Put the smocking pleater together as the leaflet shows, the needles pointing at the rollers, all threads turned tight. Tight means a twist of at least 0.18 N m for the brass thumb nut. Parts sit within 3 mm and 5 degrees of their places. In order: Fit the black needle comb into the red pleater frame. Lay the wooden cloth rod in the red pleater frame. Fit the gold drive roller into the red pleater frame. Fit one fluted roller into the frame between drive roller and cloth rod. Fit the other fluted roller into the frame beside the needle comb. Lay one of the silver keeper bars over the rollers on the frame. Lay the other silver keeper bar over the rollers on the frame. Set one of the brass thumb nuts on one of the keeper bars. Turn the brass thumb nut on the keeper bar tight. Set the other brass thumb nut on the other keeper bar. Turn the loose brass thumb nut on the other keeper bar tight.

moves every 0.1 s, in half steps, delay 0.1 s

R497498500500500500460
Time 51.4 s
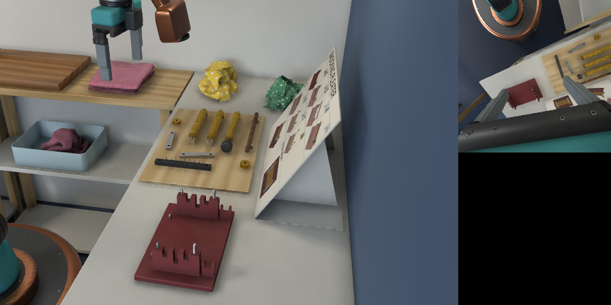C531 R446597488500600500534500594110

R506502505501498493460
R521510513500498482460
R535518520501496472460
R547522525502496462469
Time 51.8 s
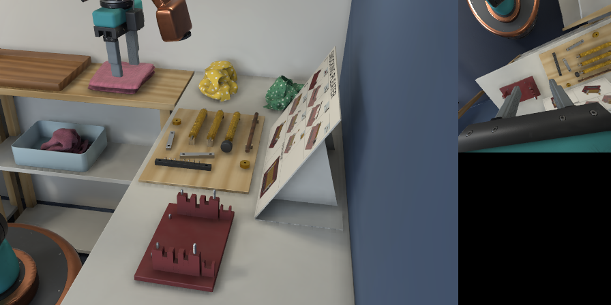C531 R449598490506600500533498594047

R556526531502494456500
R559530533501494453500
R565544538502492456500
R572558545502490459500
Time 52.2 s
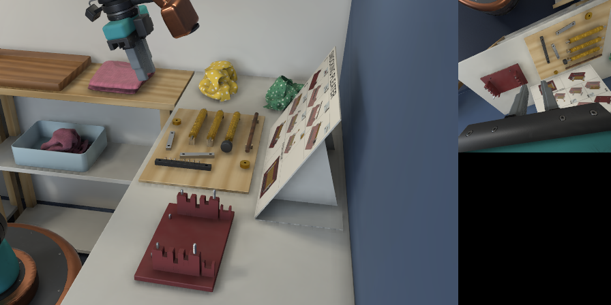C531 R459603495532595501528490596026

R572576548500490476500
R567592545500492497500
R556602542497492519500
R549606538495492533500
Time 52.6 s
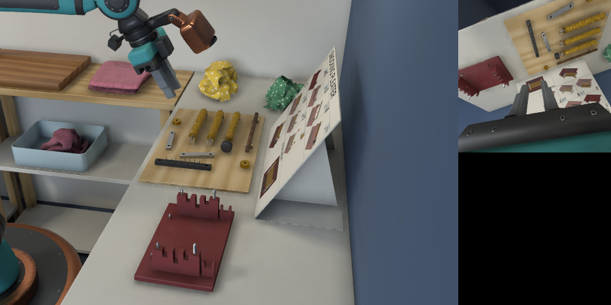C531 R472618503541591503521487597026

R539602534494492540500
R534598530496494544500
R528592525495494541500
R525586523497496537500
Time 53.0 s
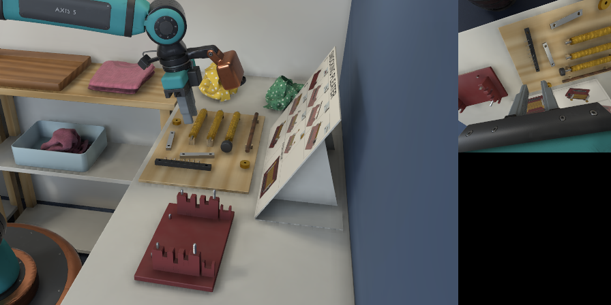C531 R480637509517598501519495598026

R517572517497496527500
R509558511498498517500
R502538504501498508500
R500520500
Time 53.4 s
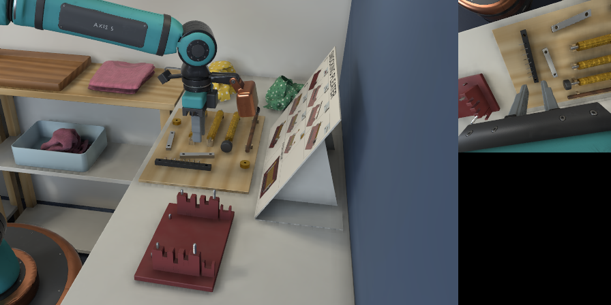C531 R483650512501600500517500599026

R499508499
R499500499500500500500
hold
hold
hold
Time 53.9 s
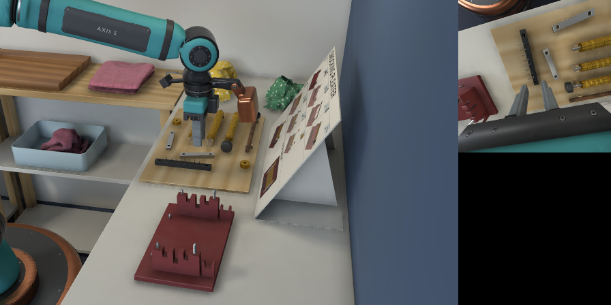C531 R483652512500600500516500599026

hold
hold
R496494499
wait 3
R499502499
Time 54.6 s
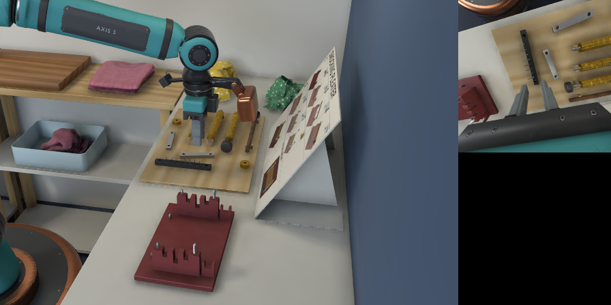C531 R483652512500600500516500599026

R503518497
R508538497
R514554496
R515560495
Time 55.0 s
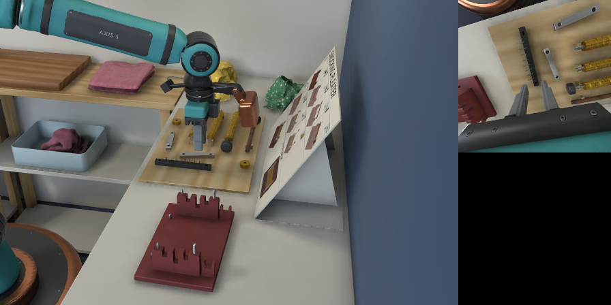C531 R484657512500600500516500599026

R512558495
R508552497
R504542498499498499500
R499534499
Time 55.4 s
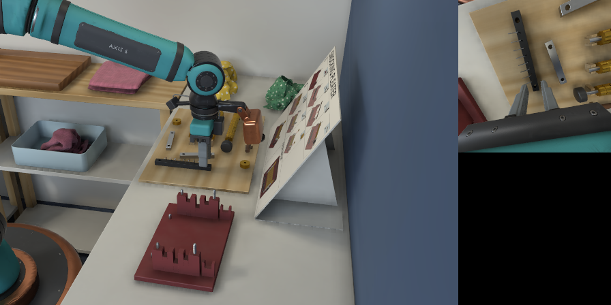C531 R487667511500600500516500599026

R499520499
hold
hold
hold
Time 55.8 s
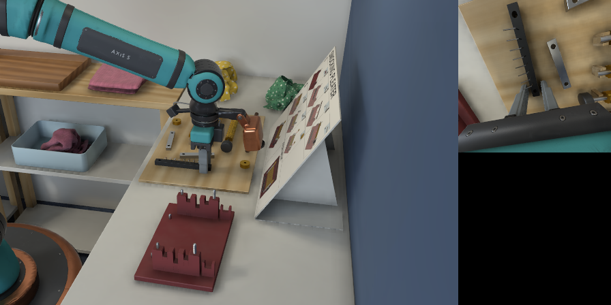C531 R487671511500600500516500599026

R499496499500500500474
hold
hold
hold
hold
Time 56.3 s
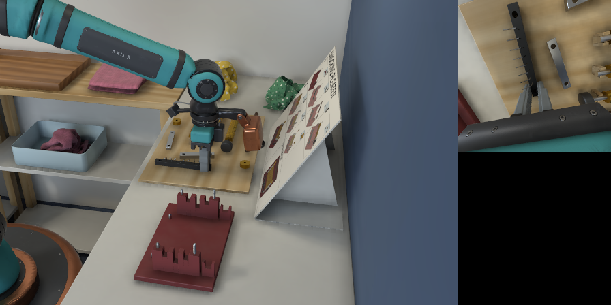C531 R487671511500600499516501599013

hold
R497466500
R497434497501498499500
R495406488501490490500
R493404475499480483500
R491420465498472475500
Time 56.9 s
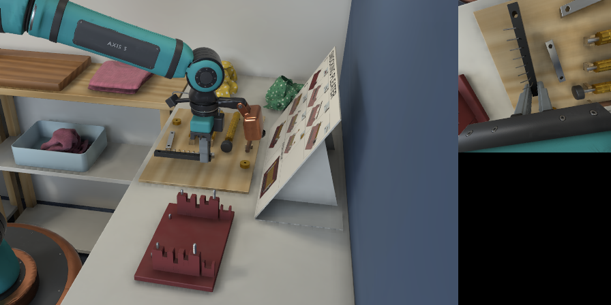C531 R487662511502600500514500599013

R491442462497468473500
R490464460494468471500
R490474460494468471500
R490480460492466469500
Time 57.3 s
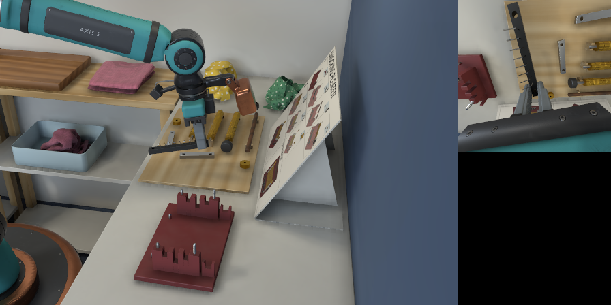C531 R486650504518598500495501600013

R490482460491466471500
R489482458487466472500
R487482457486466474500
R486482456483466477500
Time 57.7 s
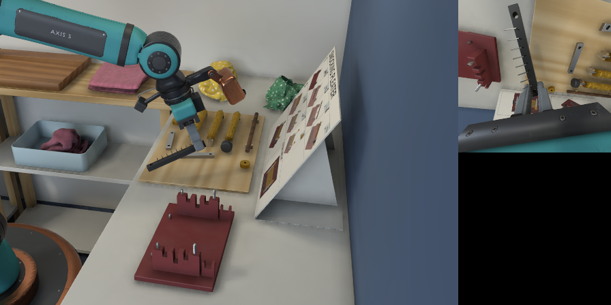C531 R484647497536593500474510596013

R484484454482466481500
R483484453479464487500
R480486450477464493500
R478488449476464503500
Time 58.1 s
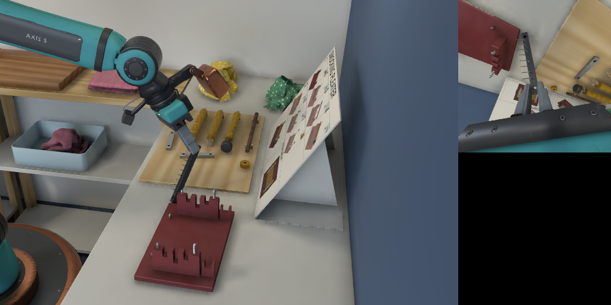C531 R482645489547588499455524586013

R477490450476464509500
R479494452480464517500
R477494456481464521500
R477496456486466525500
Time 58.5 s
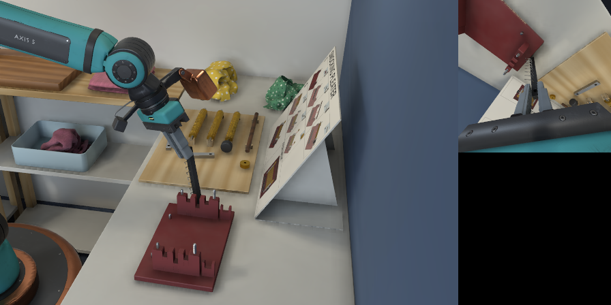C531 R478643480544590497436533569013

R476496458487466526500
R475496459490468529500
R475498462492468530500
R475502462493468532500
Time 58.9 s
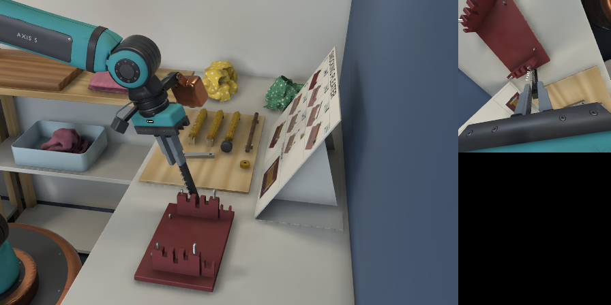C531 R474643472530595498418527550013

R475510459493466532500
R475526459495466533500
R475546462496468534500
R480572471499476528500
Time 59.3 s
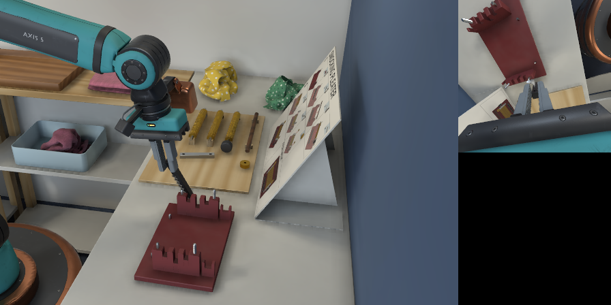C531 R470643465514599500405513530013

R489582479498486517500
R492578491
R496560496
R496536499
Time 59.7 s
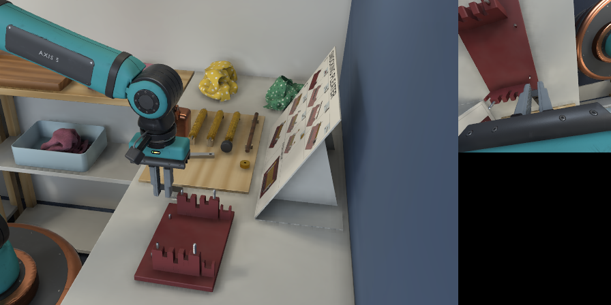C531 R467656460501600501402500518014

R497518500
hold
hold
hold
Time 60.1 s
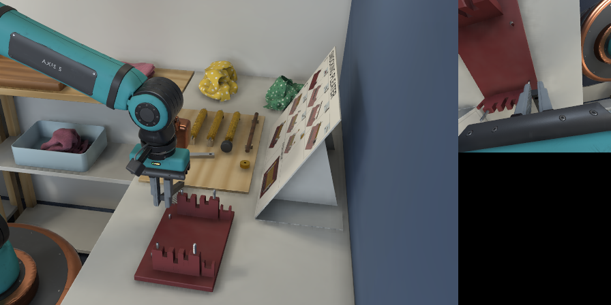C531 R467661460501600501402500518013

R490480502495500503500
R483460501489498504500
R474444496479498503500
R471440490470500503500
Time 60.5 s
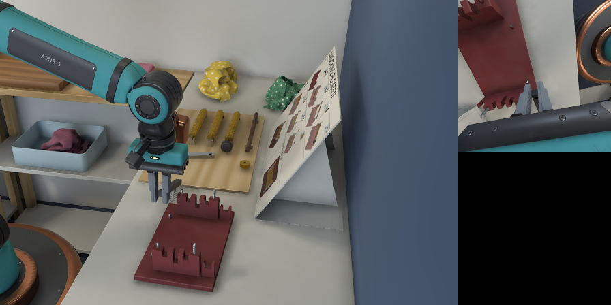C531 R465657460499600497402500517013

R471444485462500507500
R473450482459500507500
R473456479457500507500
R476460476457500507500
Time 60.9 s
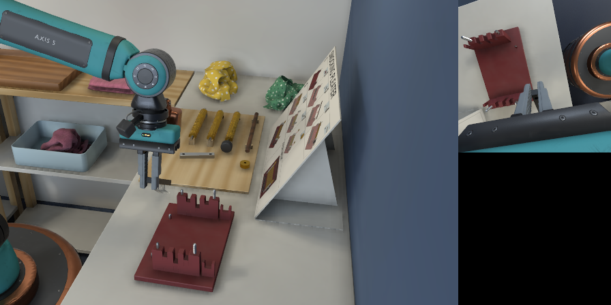C531 R460647457495595470401500517013

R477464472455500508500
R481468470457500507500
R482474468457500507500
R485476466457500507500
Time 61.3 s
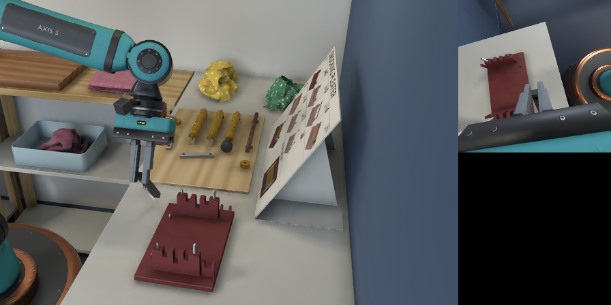C531 R457642452491585448401500517013

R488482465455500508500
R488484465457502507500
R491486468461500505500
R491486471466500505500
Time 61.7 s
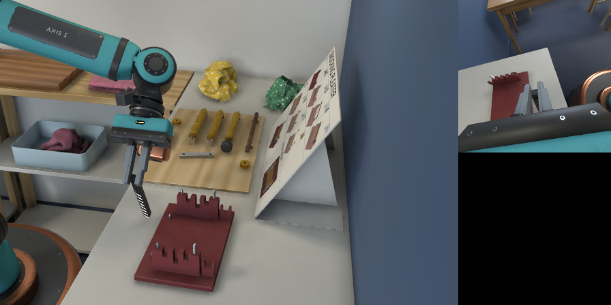C531 R455638446487567427402500518013

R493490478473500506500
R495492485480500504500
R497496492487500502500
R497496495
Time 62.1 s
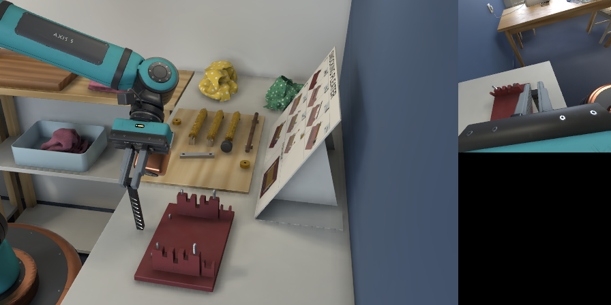C531 R454637442485554417402500517013

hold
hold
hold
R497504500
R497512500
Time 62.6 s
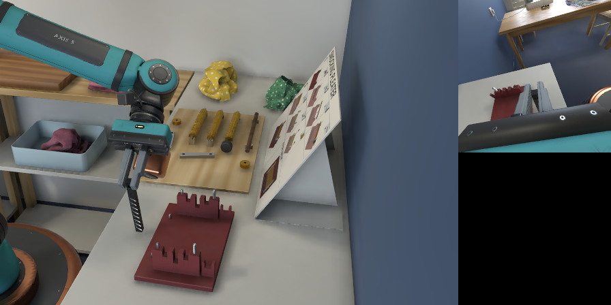C531 R454637442485553417402500517013

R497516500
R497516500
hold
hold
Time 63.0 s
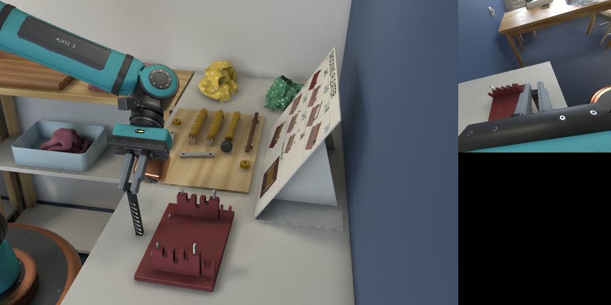C531 R453639442485553416402500517013

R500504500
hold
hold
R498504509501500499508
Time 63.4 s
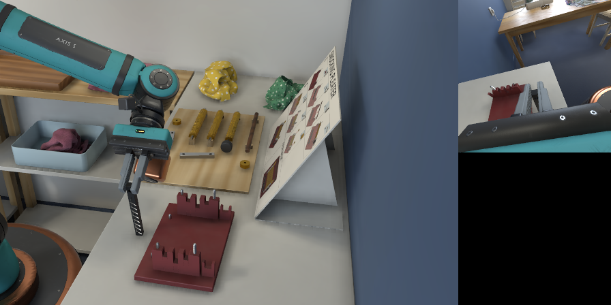C531 R454639442485553416402500517013

R500504518
R502504528503500500500
R503504530506500500508
R503504532
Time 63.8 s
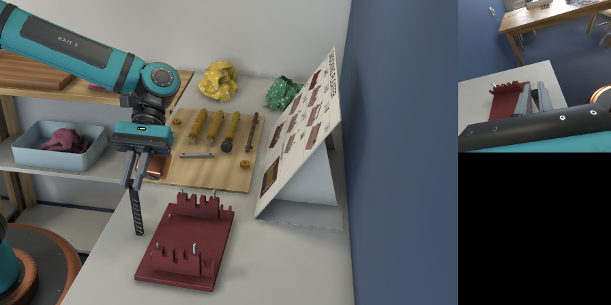C531 R454640445485553416402500517014

R504504535508500499500
R505504539511500499500
R504506541515500498500
R504508544518500497500
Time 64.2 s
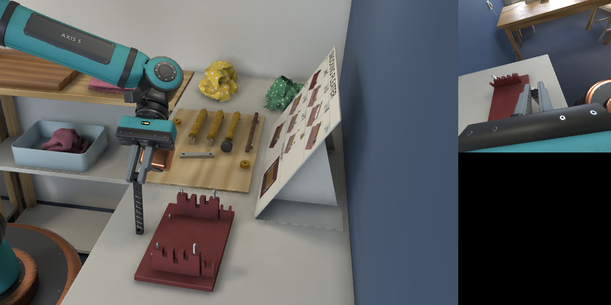C531 R455640451486557419402500517014

R504510546522500496500
R504514546525500496500
R506516548528500495500
R507518549532500494500
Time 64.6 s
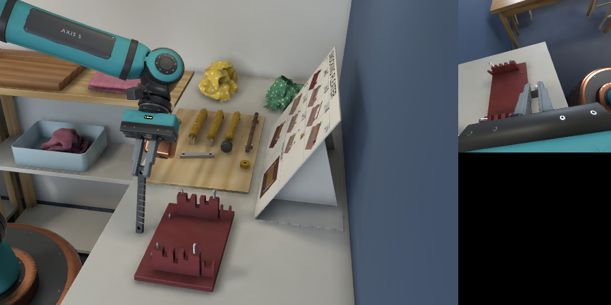C531 R457642460487568427402500517014

R506520551537500495500
R506524551539500492500
R506528551541500493500
R506530548541500493500
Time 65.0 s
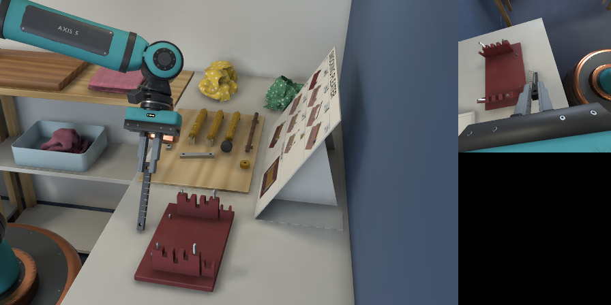C531 R458647469490582444401500517014

R507534546541500493500
R507536543541500493500
R505538542539500492500
R505540539538500493500
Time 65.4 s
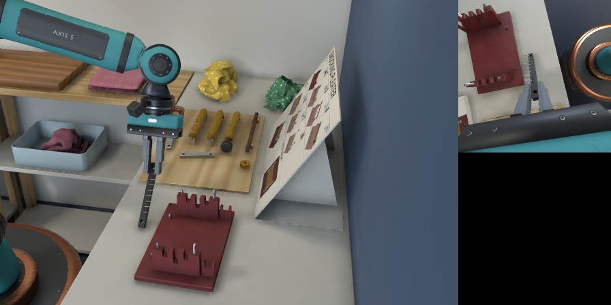C531 R460653478494594466401500517014

R505542537536500492500
R503542532534500495500
R502542528528502495500
R501540523522502496500
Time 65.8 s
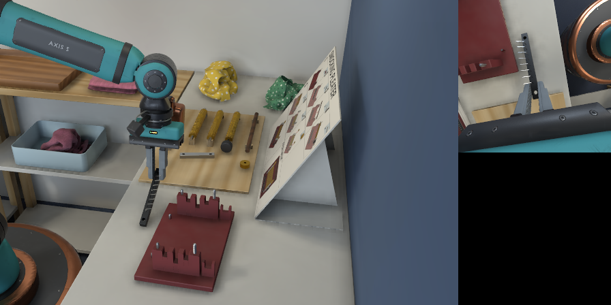C531 R461661484497599487401500517014

R501540517517500496500
R501536514513500498500
R499534510510500498500
R499530507507500498500
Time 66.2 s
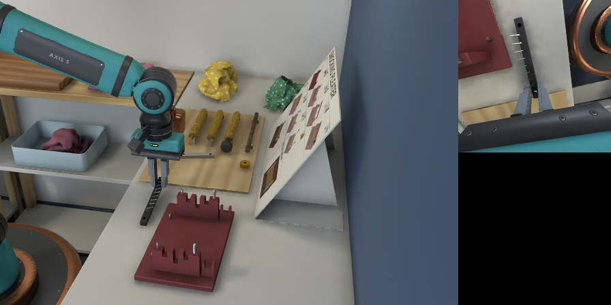C531 R462668487499600497402500518014

R498524506507500498500
R499514504
R499506501
hold
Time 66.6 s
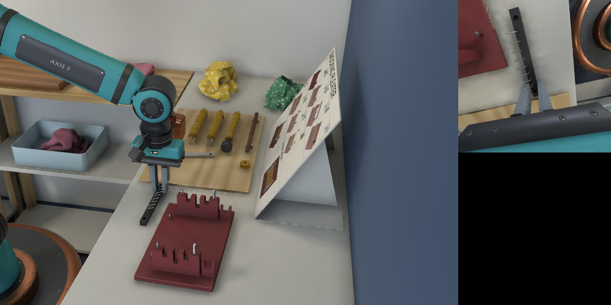C531 R462672488500600500402500518014

hold
R497504500500500500510
R497504500500500500506
hold
hold
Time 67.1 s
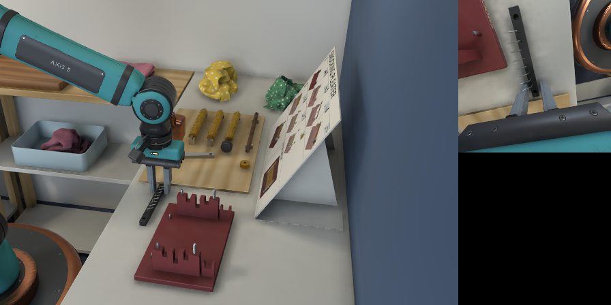C531 R462673488500600500402500518020

R499496501
R499498504
hold
hold
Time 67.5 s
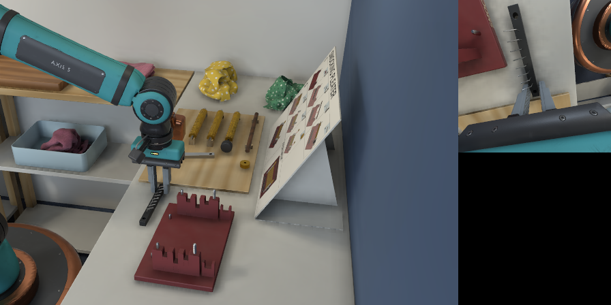C531 R462673489500600500402500518020

hold
R497498500500500500480
hold
hold
hold
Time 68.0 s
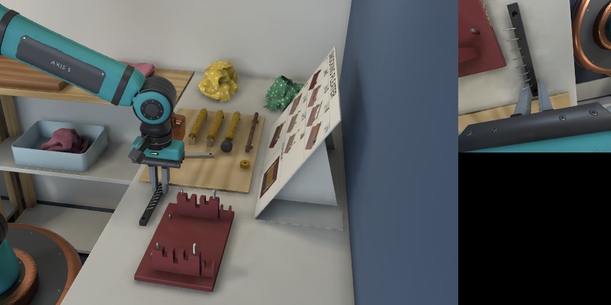C531 R462673489500600500402500518014

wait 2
R500478500
R500460500
R499450499
R497454500
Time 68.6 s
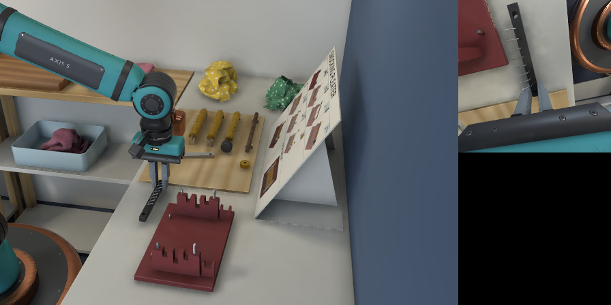C531 R462669489500600500402500518013

R497470500
R500482500
hold
hold
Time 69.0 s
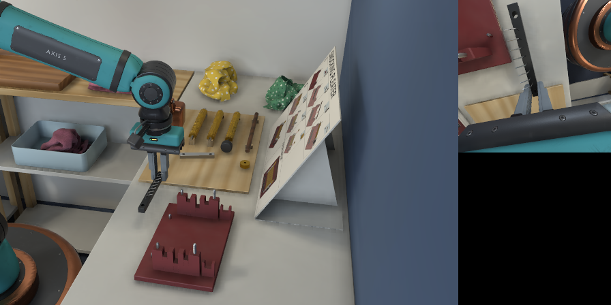C531 R462664489500600500402500518013

R497498500
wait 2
R498498475
R500498449
R501496423
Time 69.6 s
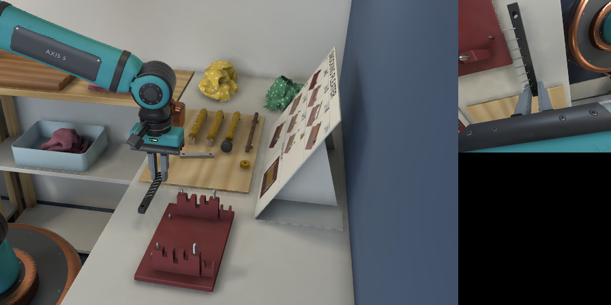C531 R462664487500600500402500518013

R499496414
R500496409
R503498412
R517498424
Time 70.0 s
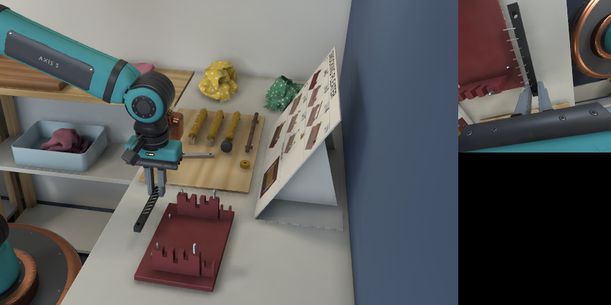C531 R462664471500600501402500518013

R529500437
R536500457
R532502472
R520500486
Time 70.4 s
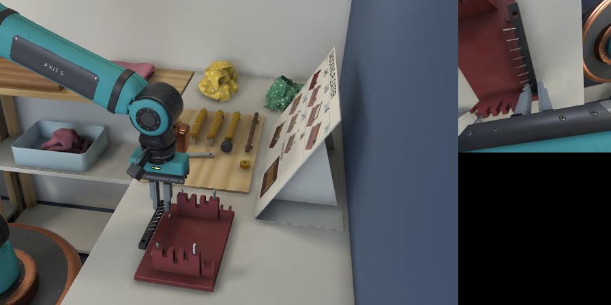C531 R467664461500600500402500518013

hold
R501498499
hold
hold
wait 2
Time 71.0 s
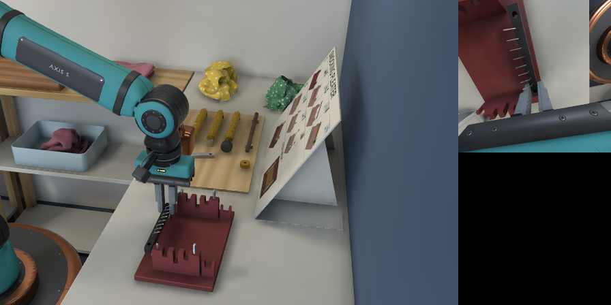C531 R469664459500600500402500518013

R499498501
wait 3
R503500500
R506504500500498500500
R504512498
R501518499
R499520499
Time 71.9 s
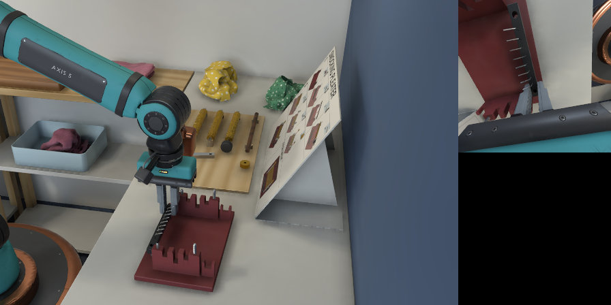C531 R470666459500600500401500517013

R500520500
R499512501
hold
hold
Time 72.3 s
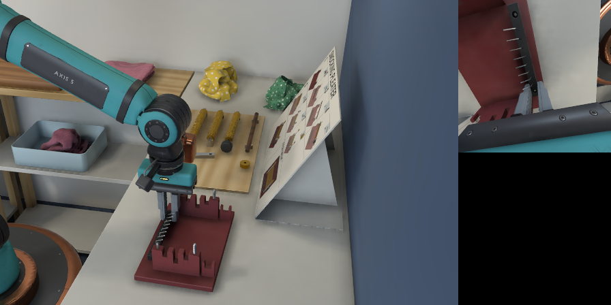C531 R470669459500600500401500517013

hold
R499498499500500500510
R499498499500500500509
hold
